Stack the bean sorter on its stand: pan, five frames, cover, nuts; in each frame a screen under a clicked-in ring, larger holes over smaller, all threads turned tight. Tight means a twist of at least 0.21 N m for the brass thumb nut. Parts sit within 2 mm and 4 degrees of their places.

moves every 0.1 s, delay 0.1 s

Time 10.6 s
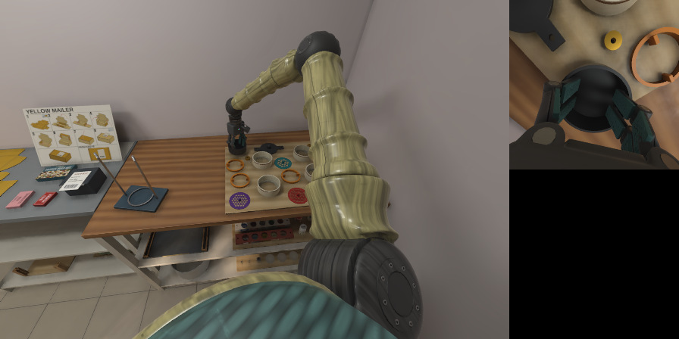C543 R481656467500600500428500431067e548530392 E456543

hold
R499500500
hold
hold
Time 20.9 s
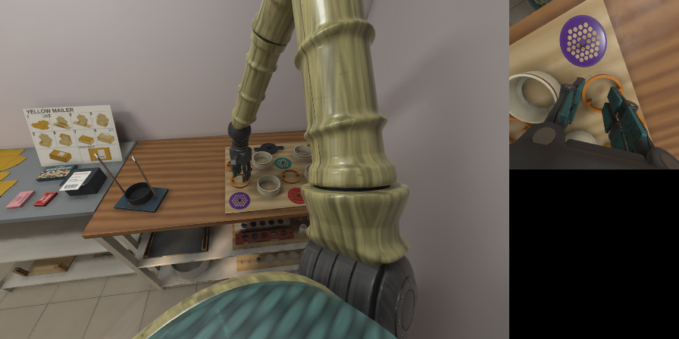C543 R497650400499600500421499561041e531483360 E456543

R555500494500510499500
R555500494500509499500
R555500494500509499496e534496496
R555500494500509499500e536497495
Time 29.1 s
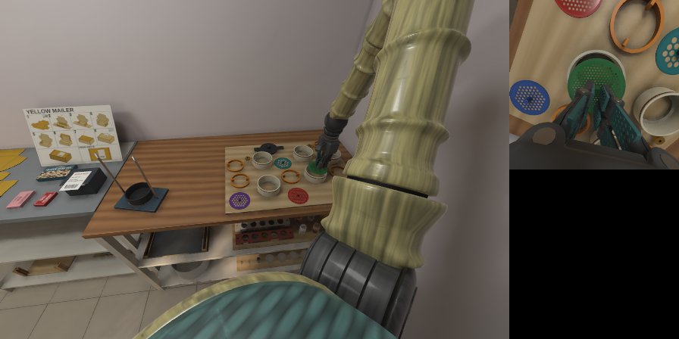C543 R587650418500600500463500593011e577488358 E456543

R501500501
R501501501
hold
hold
hold
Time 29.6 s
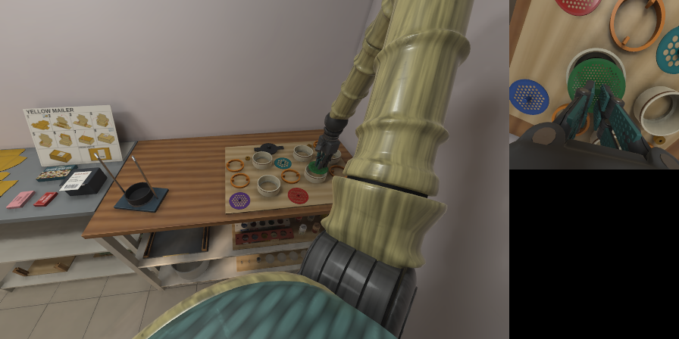C543 R587650419500600500463500593011e577488358 E456543

R496500496
R493502493
R494504495
R498506498
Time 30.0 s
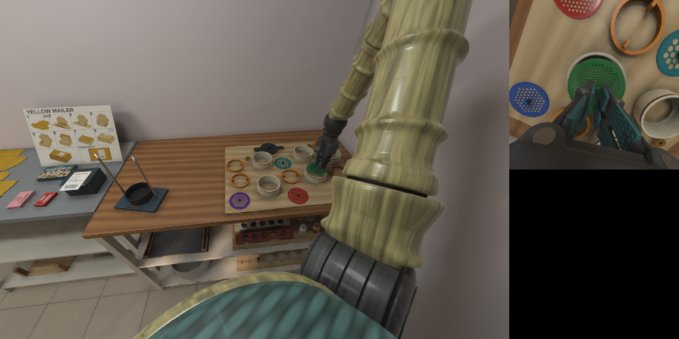C543 R586651417500600500463500593011e576488359 E456543

R500507499
R500507500
R499510500
R499514499
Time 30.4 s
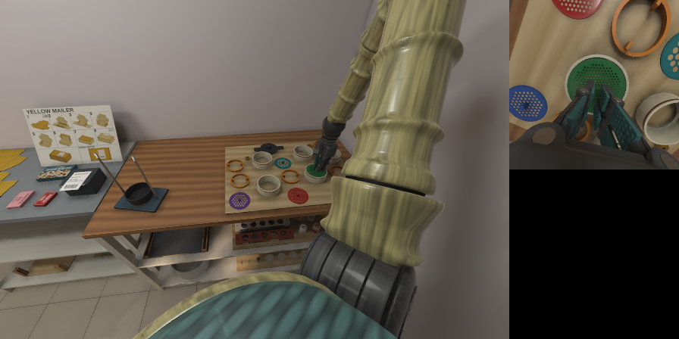C543 R585654417500600500463500593011e576491361 E456543

R499516499
R500515500
R500509500
hold
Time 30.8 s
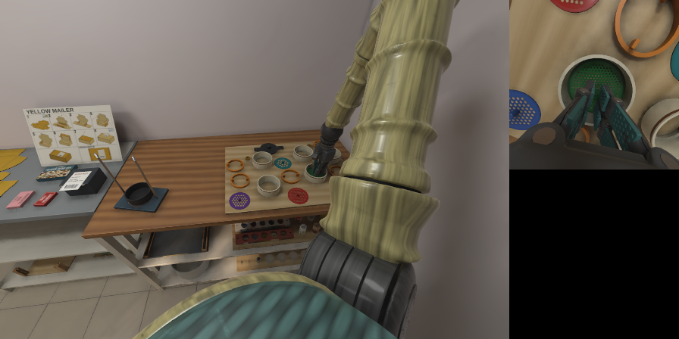C543 R585661417500600500463500593011e576495365 E456543

hold
hold
R500499499500500500512
hold
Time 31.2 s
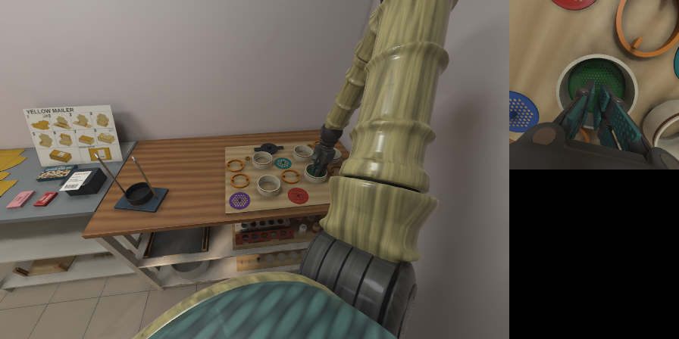C543 R585661417500600500463500593011e577495365 E456543

hold
hold
R499498500
R500493500
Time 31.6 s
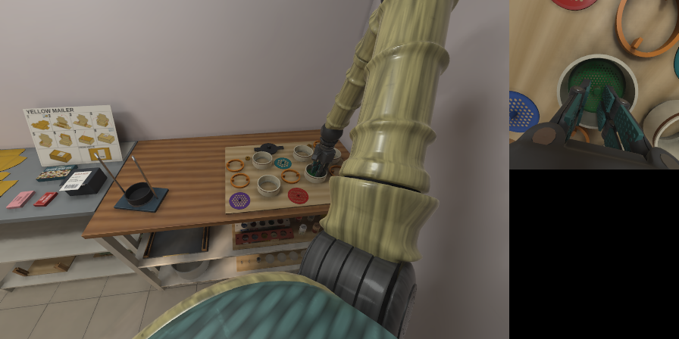C543 R585661417500600500463500593023e576495365 E456543

R500486499
R500480499
R497478499500500500503e498486487
R484480498e491486489
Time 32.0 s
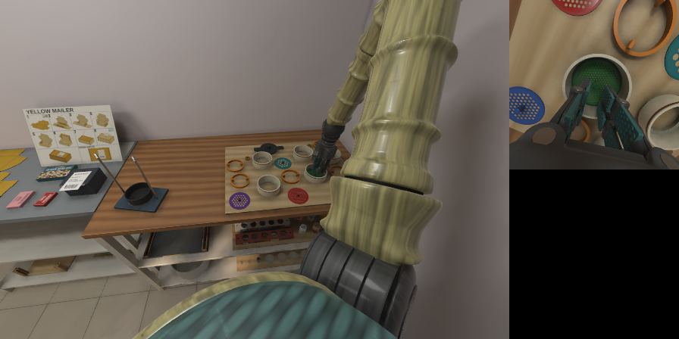C543 R585653417500600500463500593023e576490360 E456543

R471485497500500500506e480487494
R459492497e470490500
R451498497500500500504e466494504
R449501496e465497505
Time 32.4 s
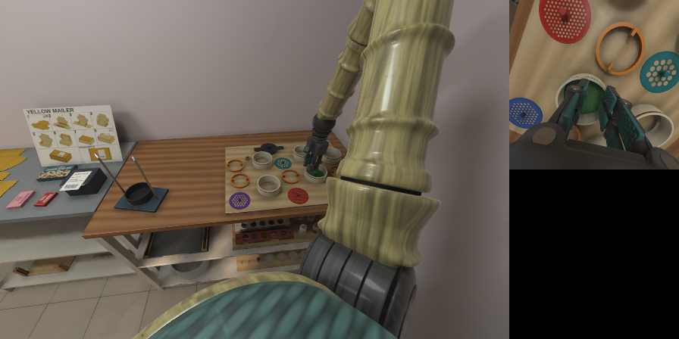C543 R569650416500600500463500593033e564485360 E456543

R453503497e467499506
R463509497e476505509
R476514498e487509510
R488510499e495507507
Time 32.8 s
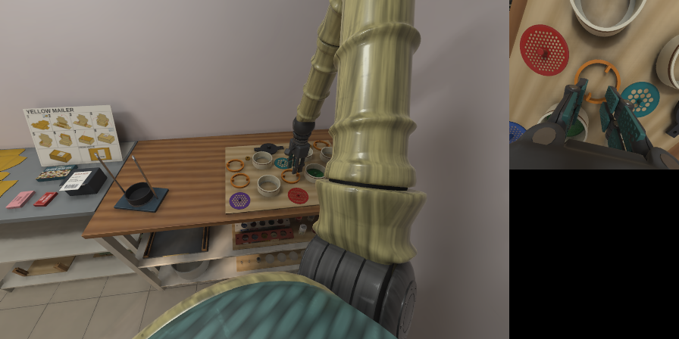C543 R553654415500600500463500593033e552487364 E456543

Re501502502
R499499499500500500500
hold
hold
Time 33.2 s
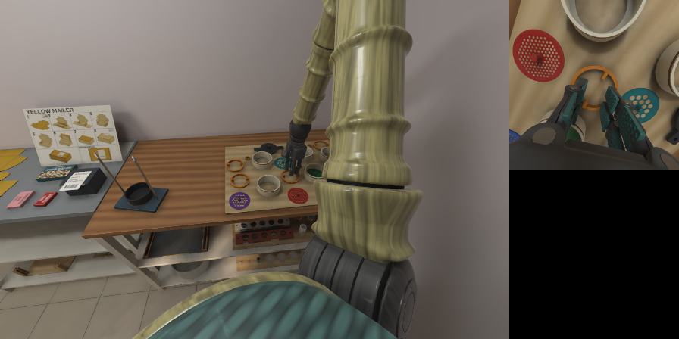C543 R551654415500600500463500593033e551487364 E456543

hold
hold
R501499500
hold
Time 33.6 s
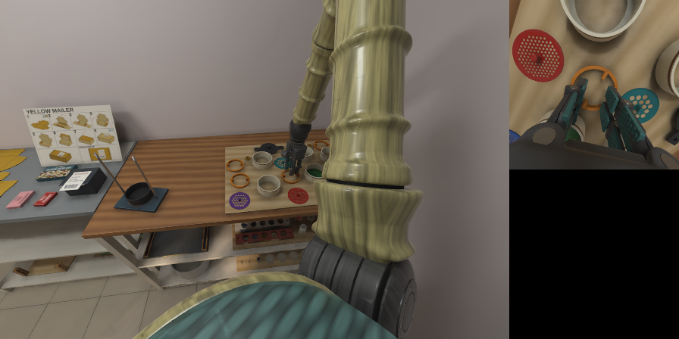C543 R552655415500600500463500593033e551487364 E456543

hold
hold
R500510499
R500521499
R500524500
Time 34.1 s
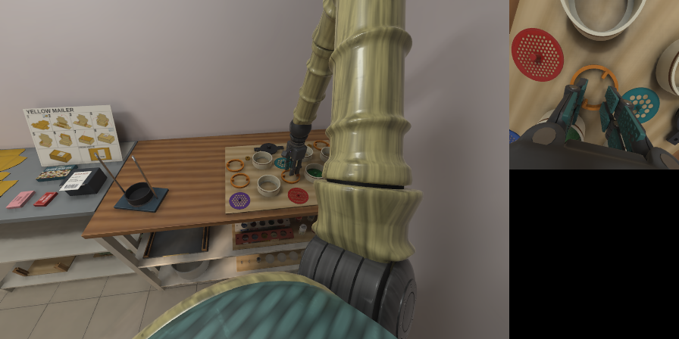C543 R552657415500600500463500593033e551491368 E456543

R500519500
R500510499
R500502498500500500524
hold
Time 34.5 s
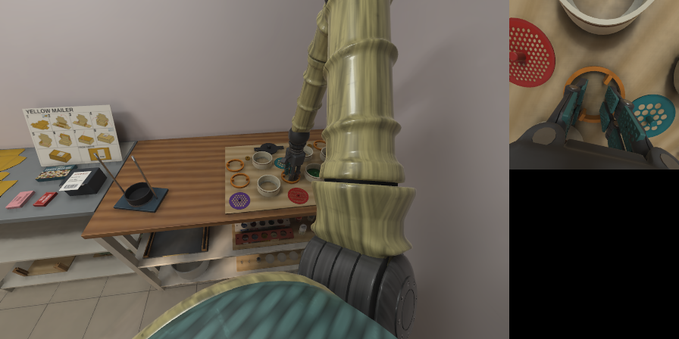C543 R552665415500600500463500593033e551495371 E456543

hold
hold
hold
hold
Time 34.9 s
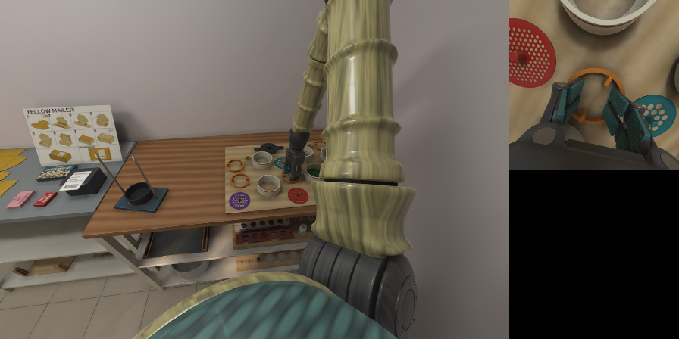C543 R552665415500600500463501593053e551495371 E456543

hold
R499499500
hold
R498499500
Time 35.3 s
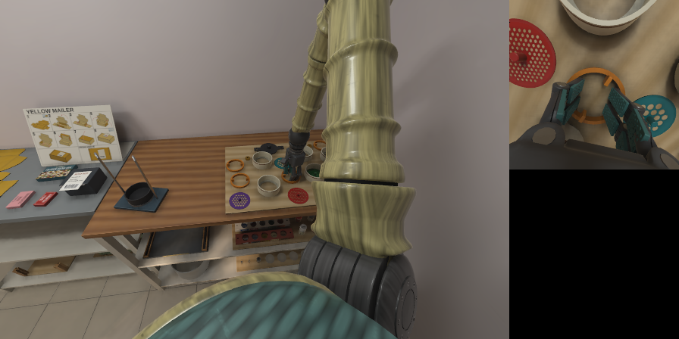C543 R552664415500600500463501593053e551495371 E456543

hold
hold
hold
R500486499
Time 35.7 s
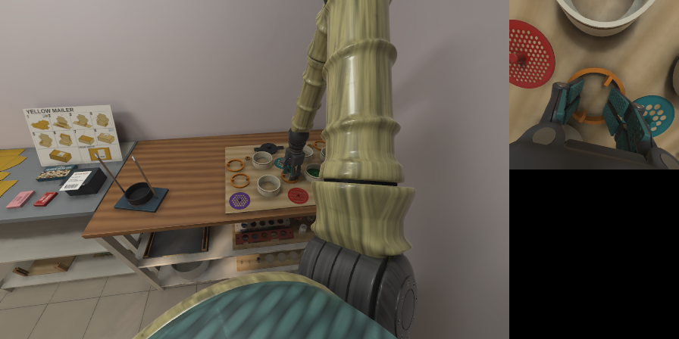C543 R552664415500600500463501593053e551495371 E456543

R501471499
R507463500501496500500e513475475
R515464500500492500500e521478476
R525478503500488500500e528489484
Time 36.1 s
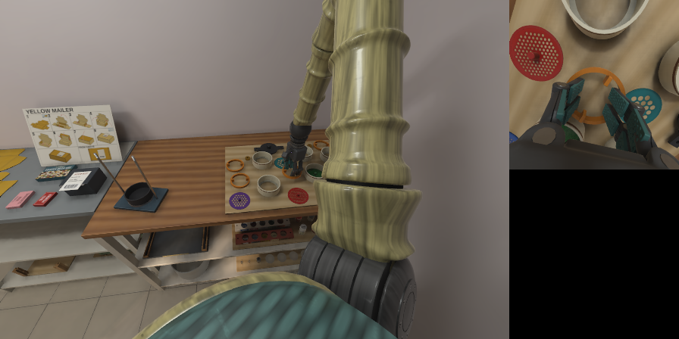C543 R554652415500600500459500591053e556485361 E456543

R532494505500484500500e533500493
R536501505500482500500e536505496
R535500504500482500500e536506495
R535499503500482499500e536507494
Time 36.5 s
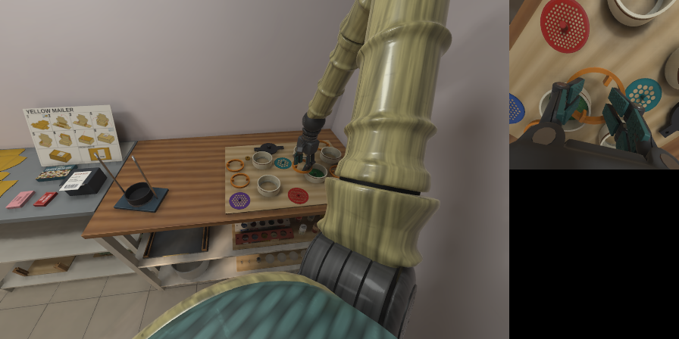C543 R568649417499600500438500579053e571486357 E456543

R533500503500482499500e532507495
R528503503500485499500e521507499
R521506503500489500500e509506502
R511504501e501503502
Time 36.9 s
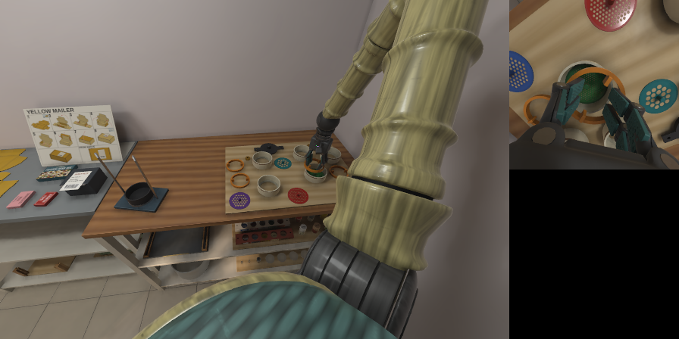C543 R581650418500600500421500561053e582489357 E456543

Re498500501
R499498499501500499500
hold
hold
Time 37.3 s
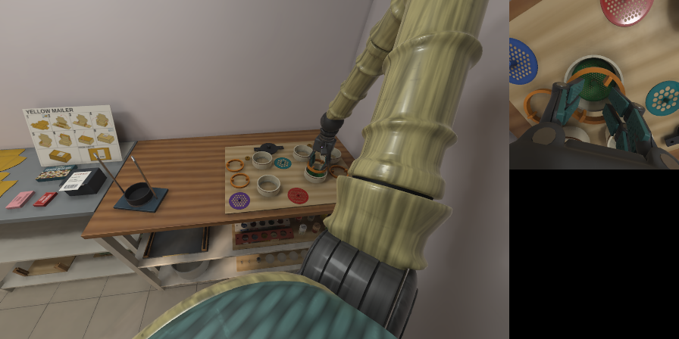C543 R583651418500600500419500559053e581489357 E456543

hold
hold
R501500500
R501500500
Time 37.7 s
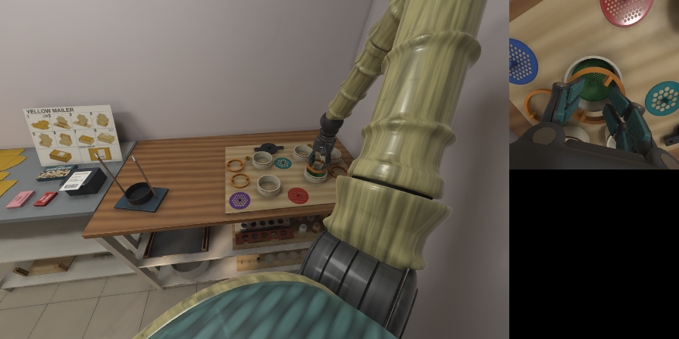C543 R583650419500600500419500559053e581489357 E456543

hold
hold
hold
hold
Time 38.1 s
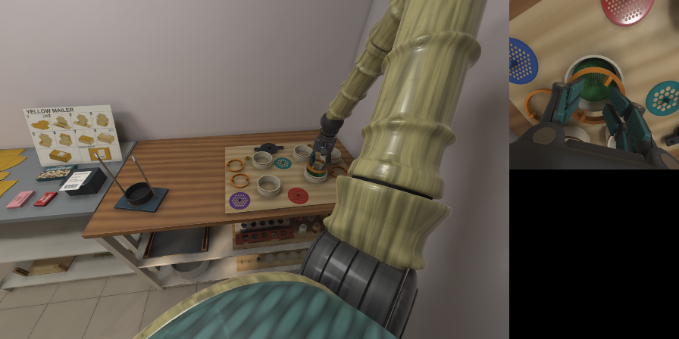C543 R583651419500600500419500559053e582489357 E456543

R497501493
R496503488
R497505491
R499506497
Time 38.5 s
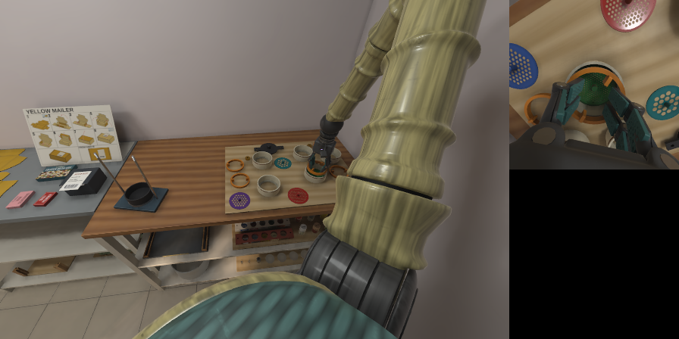C543 R583652416500600500419500559053e581489357 E456543

R499507500
R500507500
R500509499
R499511499
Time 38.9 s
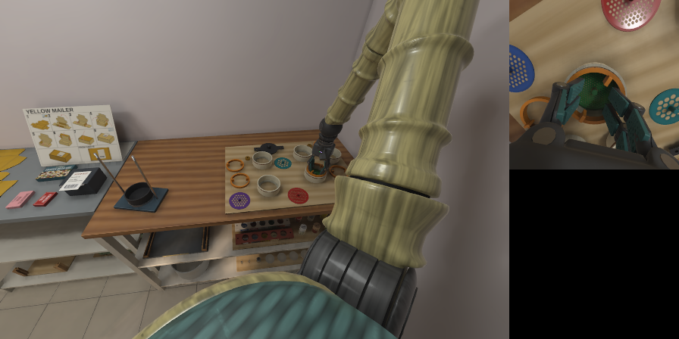C543 R582656416500600500419500559053e581491360 E456543

R499514499
R500514500
R500508500
hold
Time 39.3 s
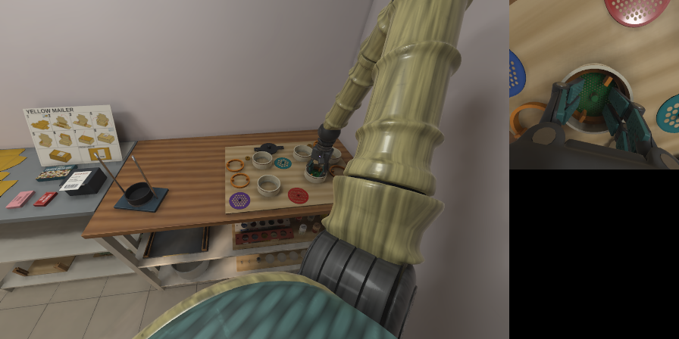C543 R582661416500600500419500559053e580495363 E456543

R499499498500500500490
R499499499500500500490
R499499499500500500490
R500500500500500500493
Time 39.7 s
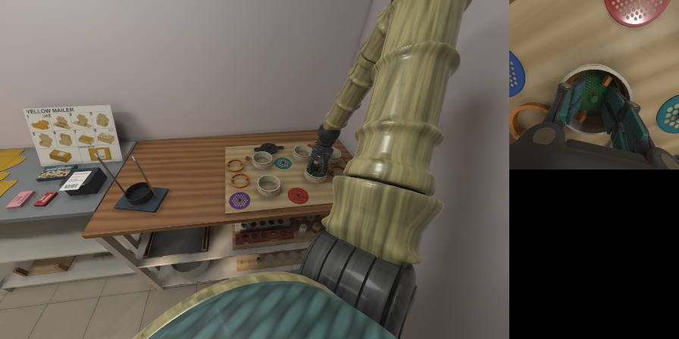C543 R582661416500600500419500559045e581495363 E456543

hold
hold
R499499499
hold
hold
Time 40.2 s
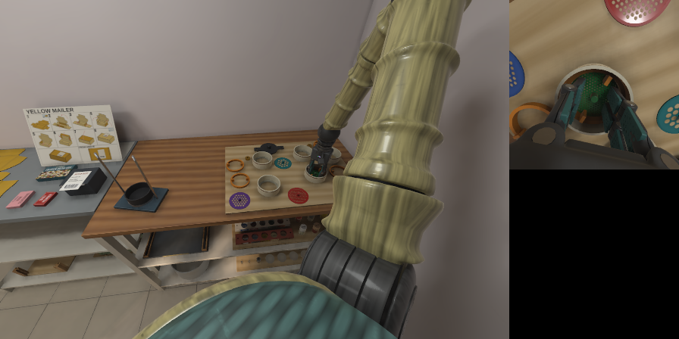C543 R582661416500600500419500559040e581495363 E456543

hold
hold
R499499499
hold
hold
R500499499
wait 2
R499493499
R499488499
R500490500e503495494
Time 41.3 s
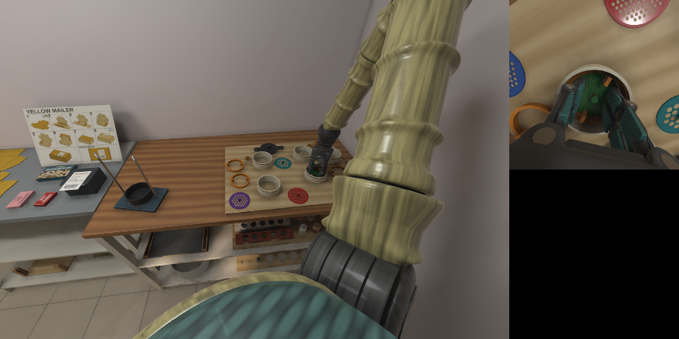C543 R582659415500600500419500559040e580493361 E456543

R500496500500500500527e504499497
hold
hold
hold
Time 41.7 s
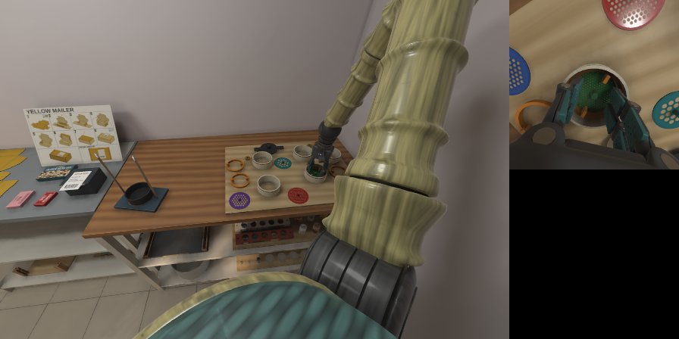C543 R582658415500600500419500559064e581493361 E456543

R499499499
R499502499
R499506499
R500512499
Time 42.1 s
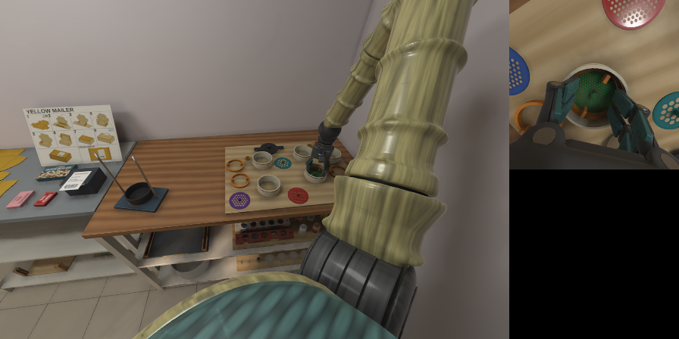C543 R582658416500600500419500559065e581493362 E456543

R500517499
R500516499
hold
R500507499
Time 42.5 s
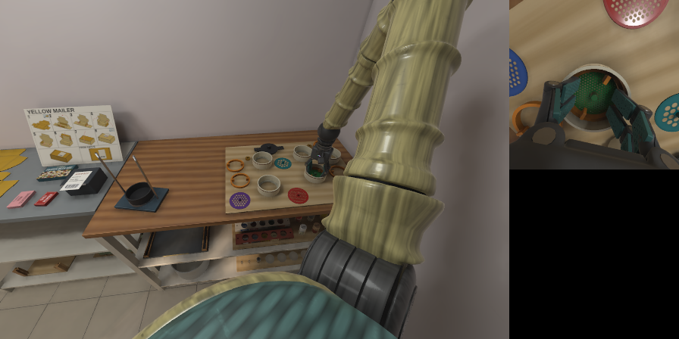C543 R583660417501600500419501559067e581495364 E456543

R500500499500500501496
R500497499
R499496499500500500505
R499491500
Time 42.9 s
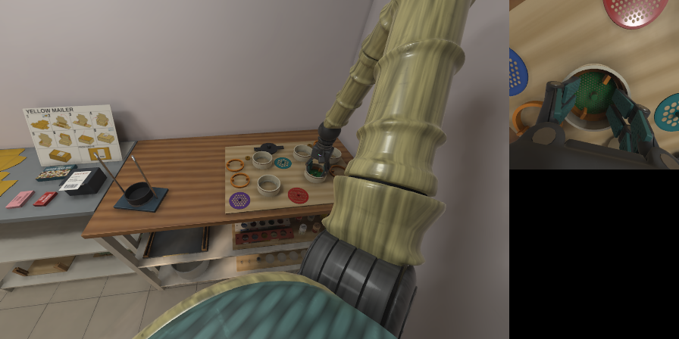C543 R582659415500600500419500559064e580493361 E456543

R499486500
R500489499
hold
hold
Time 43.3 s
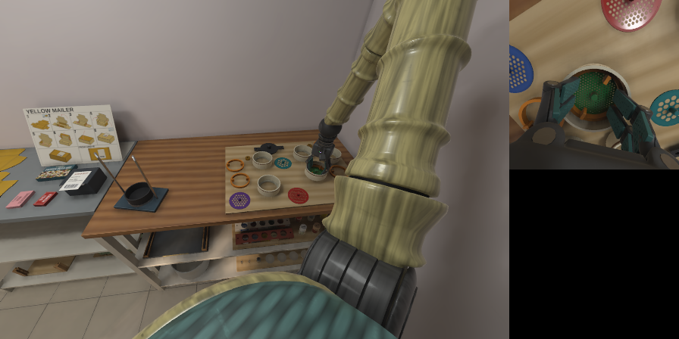C543 R582655416500600500419500559068e580491360 E456543

hold
hold
hold
hold
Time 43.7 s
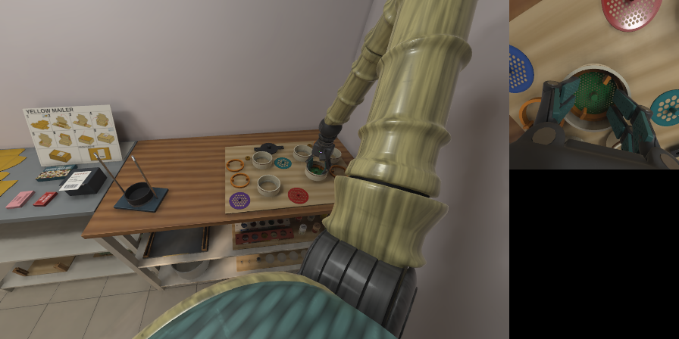C543 R582655415500600500419500559068e580491359 E456543

hold
hold
R499486499
R496472499
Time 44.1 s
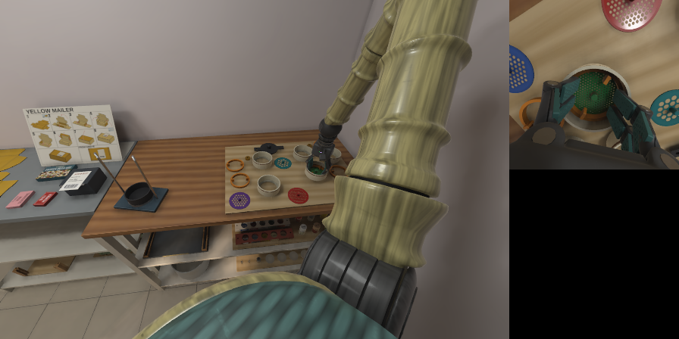C543 R582655415500600499419500559068e580489358 E456543

R481469498500499500500e480478486
R464476496500497500500e470482492
R451486497500496500500
R447495497500496500500
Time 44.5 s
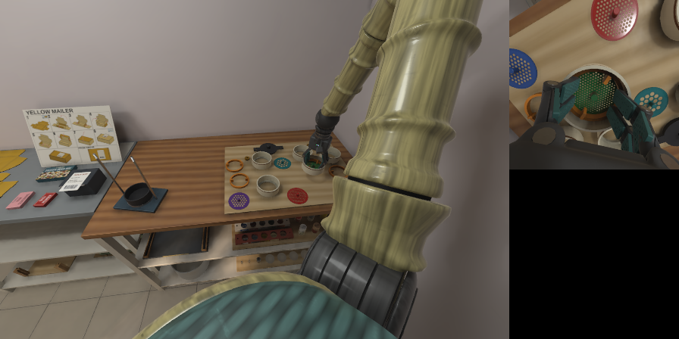C543 R571644414500600500418500557068e568481353 E456543

R446498497500495500500
R447500498500495500500
R448501500500496501500
R447500499500496501500
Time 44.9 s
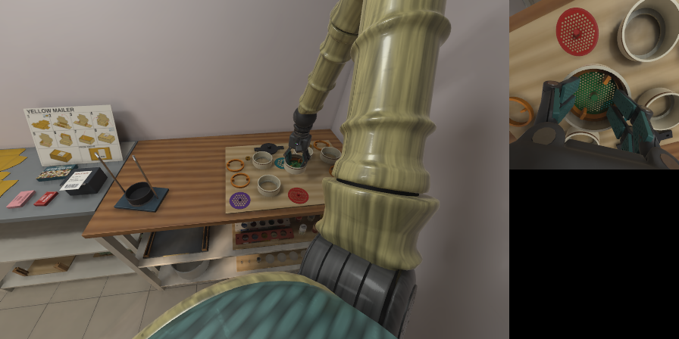C543 R548643415501600500414501551068e553480356 E456543

R446498497500496501500
R445498496500496501500e471500502
R446499497500495500500e471501502
R447500499500495500500e469502501
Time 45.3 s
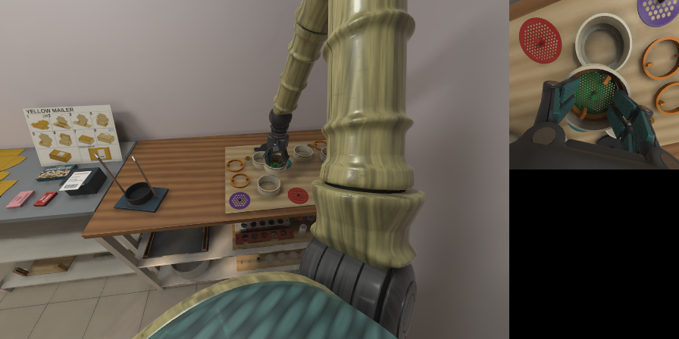C543 R525643414501600500411501545068e538480357 E456543

R447500499500496501500e469503500
R446498498500496501500e469503499
R446497497500496501500
R446498498500495501500
